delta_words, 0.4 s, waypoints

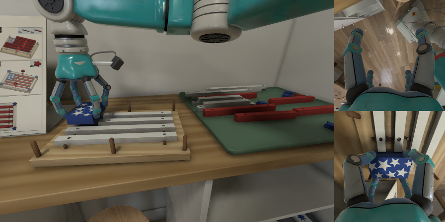R -197 145 342, -1 100 1, -66 1 -75, 76, tips 0 -45 123, 45 0 123, 0 45 123, -45 0 123. L -353 -2 -44, 0 100 0, 79 0 62, 126, tips 0 73 123, 73 0 123, 0 -73 123, -73 0 123. Base. Head -38 24. Camera 201, 0 41 91, 100 0 0

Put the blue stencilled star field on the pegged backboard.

R down 8 tipaway 0 close 15t500525494i462499488m500462487r539499487 L right 0 tipaway 0 B500500500
